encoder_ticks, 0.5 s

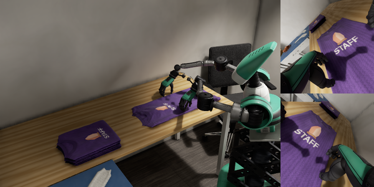R joints -66 142 65 54 135 -51 -50, 707 -243 48, 1 0 -100, 63 77 1, 64, tips 15 7 125, 21 86 125, 4 86 125, -12 87 122, -27 89 109. L joints 104 -9 -95 71 61 -110 127, 530 -100 46, 1 1 -100, -64 -77 -2, 64, tips 15 -7 124, 21 -86 125, 4 -86 126, -12 -86 122, -28 -89 109. Torso joints 145. Base. Camera 210 1681 1209, 31 -81 -50, -94 -33 -4
1298,3664,2790,2666,3589,1466,1478,64,15,7,125,21,86,125,4,86,125,-12,87,122,-27,89,109,3236,1943,970,2860,2746,801,3488,64,15,-7,124,21,-86,125,4,-86,126,-12,-86,122,-28,-89,109,145,0,0,2048

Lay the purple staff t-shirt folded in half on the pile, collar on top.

1297,3673,2742,2667,3639,1498,1449,64,15,7,125,21,87,125,4,86,125,-12,87,122,-27,89,109,3217,1939,955,2851,2735,818,3494,64,15,-7,124,21,-86,125,4,-87,126,-12,-86,122,-28,-89,109,145,0,0,2048
